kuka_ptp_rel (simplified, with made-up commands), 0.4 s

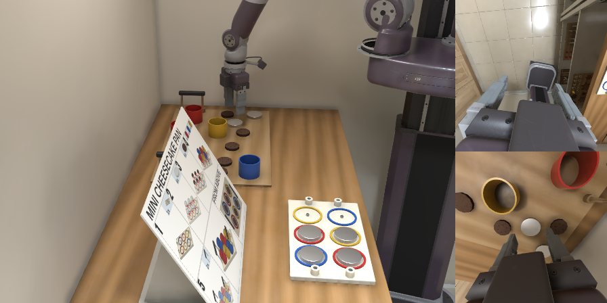R joints 101 47 39 66 0 28 -59, -26 -617 930, 0 0 -100, -67 -74 0, 61. L joints 4 26 18 103 0 33 -4, 441 211 1094, 0 0 -100, 0 -100 0, 94. Torso joints 869. Base. Camera 1437 -149 1594, -84 -28 -47, -32 95 0

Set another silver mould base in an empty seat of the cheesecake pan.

R: PTP_REL {A1 0.01, A2 2.37, A3 0.08, A4 -1.38, A5 -0.02, A6 -1.05, A7 0.01}
L: PTP_REL {A1 -0.06, A2 -0.02, A3 0.00, A4 0.01, A5 -0.03, A6 0.01, A7 0.09}
